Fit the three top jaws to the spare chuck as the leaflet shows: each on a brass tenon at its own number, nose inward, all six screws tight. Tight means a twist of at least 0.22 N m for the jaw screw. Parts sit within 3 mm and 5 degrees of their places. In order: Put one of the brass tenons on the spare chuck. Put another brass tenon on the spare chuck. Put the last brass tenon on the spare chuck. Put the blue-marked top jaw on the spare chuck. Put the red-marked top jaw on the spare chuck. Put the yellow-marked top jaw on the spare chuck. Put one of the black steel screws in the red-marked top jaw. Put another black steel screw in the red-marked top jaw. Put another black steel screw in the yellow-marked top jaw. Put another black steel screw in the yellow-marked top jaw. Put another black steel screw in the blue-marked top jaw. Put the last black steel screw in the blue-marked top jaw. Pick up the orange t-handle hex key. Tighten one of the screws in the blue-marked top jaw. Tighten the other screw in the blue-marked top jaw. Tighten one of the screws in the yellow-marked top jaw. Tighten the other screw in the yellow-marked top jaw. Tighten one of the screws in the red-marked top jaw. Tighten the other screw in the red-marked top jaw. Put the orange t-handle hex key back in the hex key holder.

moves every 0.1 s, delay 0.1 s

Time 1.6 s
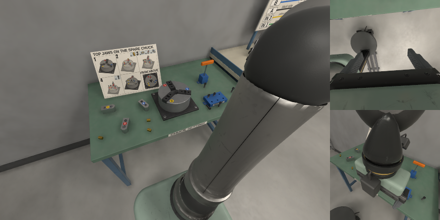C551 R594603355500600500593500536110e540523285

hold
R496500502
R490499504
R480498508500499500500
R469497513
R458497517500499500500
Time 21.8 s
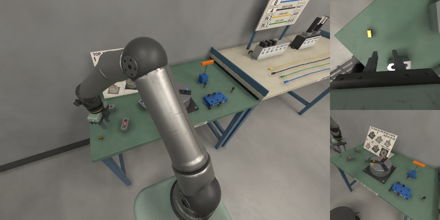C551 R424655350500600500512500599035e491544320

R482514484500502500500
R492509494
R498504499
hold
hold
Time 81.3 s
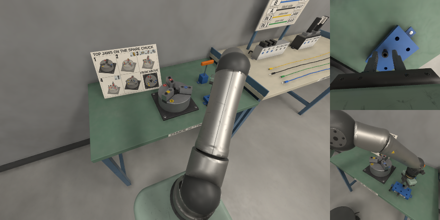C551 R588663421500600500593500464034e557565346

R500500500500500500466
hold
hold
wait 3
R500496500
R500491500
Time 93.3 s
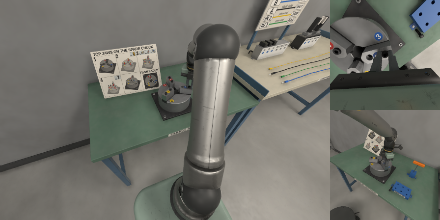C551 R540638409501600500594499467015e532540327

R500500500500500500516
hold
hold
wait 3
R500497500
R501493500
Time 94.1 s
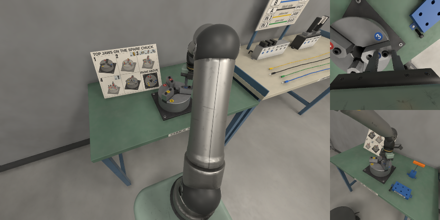C551 R540638409501600500594499467031e532540327

R505486498502498500500
R512483496504495499500
R525490491510488497500
R535502489515482497504
R537511487517480498500
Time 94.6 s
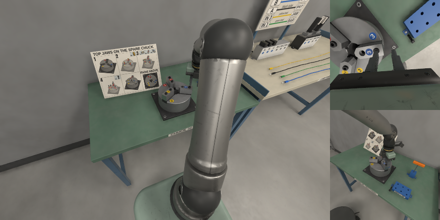C551 R548633406503599511598500480031e534536321

R535517489518480499504
R531521489517481500500
R529522489516482501500
R527526490515483502500e545506491
R527531490513485502500e553514494
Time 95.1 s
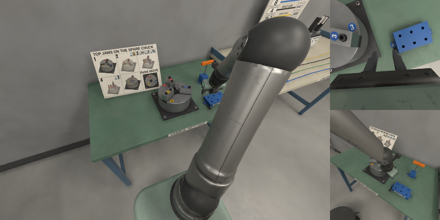C551 R566643400493591542599500516036e549532309

R525534491511486502500e561521493
R519531492509490502500e557524492
R512527495506494502500
R505519498
R502511499501498500500
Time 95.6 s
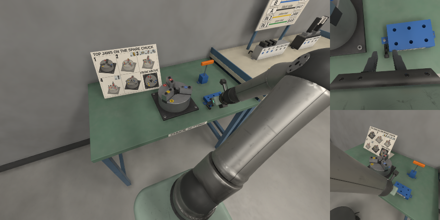C551 R576660396481582553594500534036e578542306

R500505500500499500500
hold
hold
hold
R500506500500498500500
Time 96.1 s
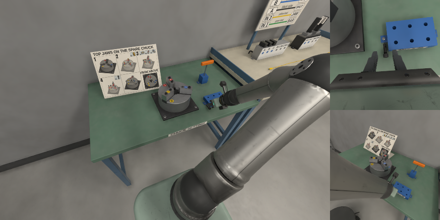C551 R576662396480582553594500534036e581545306

R500514500500496500500
R500519500
R500520500
R500515499
R500509499
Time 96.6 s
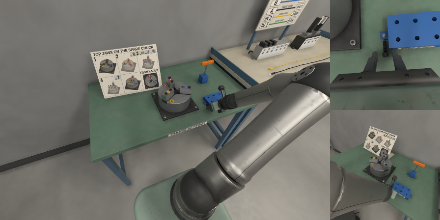C551 R576671396478582553593500538036e588552308

R500504500
hold
hold
R499500500500500500464
hold
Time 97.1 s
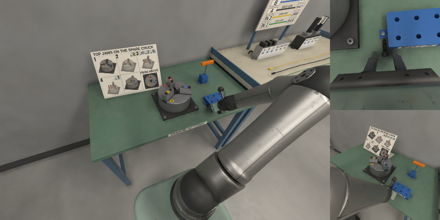C551 R577672396479582553593500538036e589553308

hold
hold
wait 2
R500496500
R500491500
R500482499
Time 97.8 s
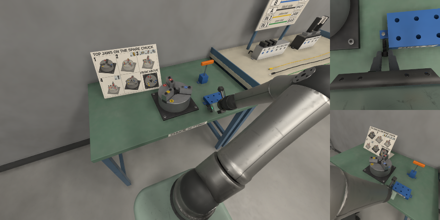C551 R576671396479582553593500538015e589552308

R499473500
R496460501498499499500
R492450503495498498500
R482446506489495495500e435467503
R475448507484493493500e439477507
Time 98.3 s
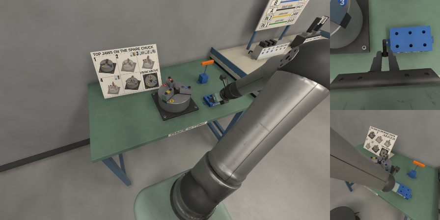C551 R574650397479585548592500540015e572539306

R473457507480492490500e450487511
R473467507478492488500
R474476507478492487500
R475482507478491486500
R476485507479491485500
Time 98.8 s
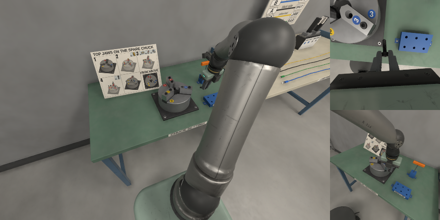C551 R559631400494599510584500554015e547533313

R476487507479492485500
R476489507480492485500
R476492508481491484500
R476494508481491483500
R476495509481491483500
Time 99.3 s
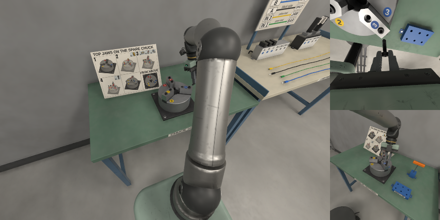C551 R546624404524593474574500567015e535543330

R475498510482491482500
R473501510483491482500
R475508510486492484500
R479514509489494487500
R488515505494496493500
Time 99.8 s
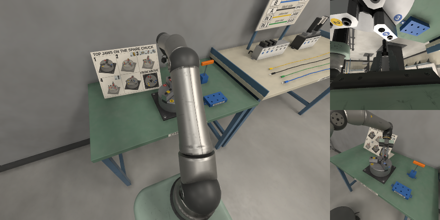C551 R532624409556570455563500578015e518562348

R497511502
R501505500500500500500
hold
hold
hold
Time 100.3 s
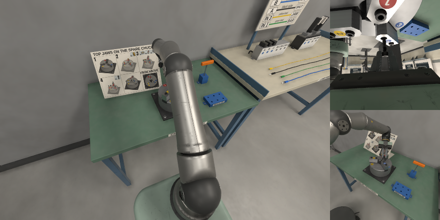C551 R530628410560566454561500579015e514569351

R500501500
R499503500
R499505500
R500507500
R500509500
R500512500
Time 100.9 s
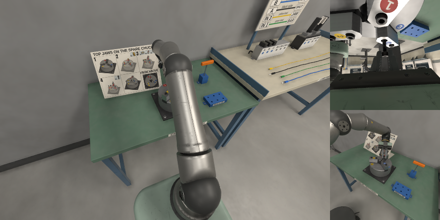C551 R530630410560566454561500579015e514569352

R500513500
R500512500
R500508500
R500504500
hold
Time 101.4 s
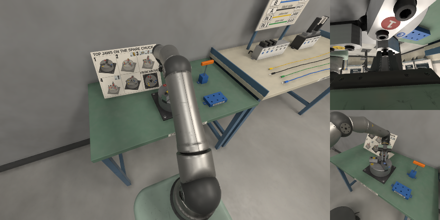C551 R530636410560566454561500579015e514571353

hold
R500500500
hold
R500500500500500500516
hold
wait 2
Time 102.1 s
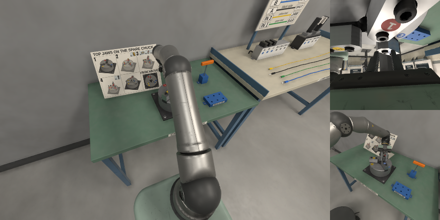C551 R530637410560566454561500579031e514571353

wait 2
R500497500
R500492500
R502484503501502501500
R506479507504506504500
R513481516509515509500
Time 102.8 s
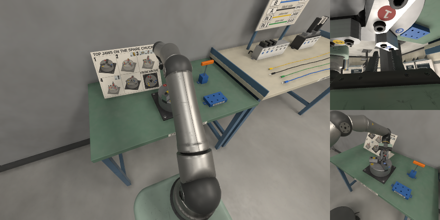C551 R531632411557567453563500578031e514570353

R519485525514522513505
R522490529516525514500
R521493529518527512511
R520496529520527510500
R519496529521526509506
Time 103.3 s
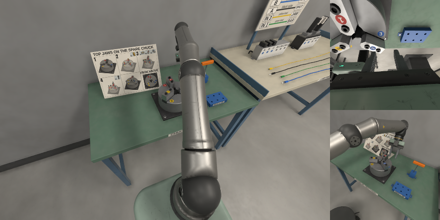C551 R541625425520589460590499543042e528579358

R519496529522526507500
R520497530523527504506
R521497529523527501500
R522497529523526499504
R524498530523526497500
